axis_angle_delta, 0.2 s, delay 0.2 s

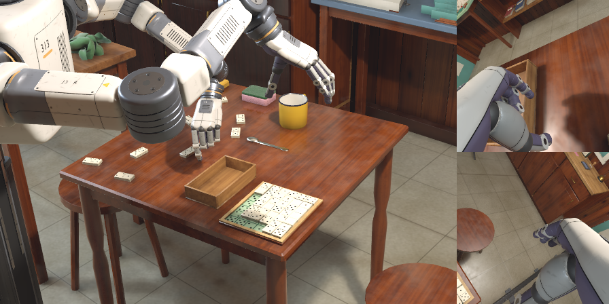R 625 17 375, 0 0 -100, 100 0 0, 96, tips 15 -12 123, 21 106 124, 4 106 125, -13 107 122, -28 104 102. L 357 320 63, 1 -6 -100, 8 99 -5, 38, tips 15 -10 125, 14 -83 126, 7 -43 74, -10 -40 66, -21 -39 60. Base. Camera 687 -1289 983, -14 86 -49, 99 13 -5

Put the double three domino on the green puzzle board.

right position: 0.0 0.0 0.0
left position: -5.3 7.9 -1.4; rotation: 0.08 0.00 -1.00 24.3; gripper: 3.8; thumb: 0.0 0.0 0.0; index: 0.0 0.0 0.0; middle: 0.0 0.0 0.0; ring: 0.0 0.0 0.0; little: 0.0 0.0 -0.1
base: 0.0 0.0 0.0
